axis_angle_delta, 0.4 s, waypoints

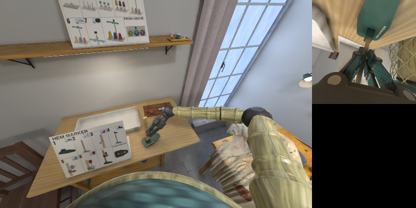R 565 97 108, -51 63 -59, -77 -63 0, 11. Camera 133 6 818, 74 7 -67, 9 -100 0

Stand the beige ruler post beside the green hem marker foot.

position: -0.1 0.1 -0.2; rotation: -1.00 -0.02 0.03 0.5; gripper: 2.6
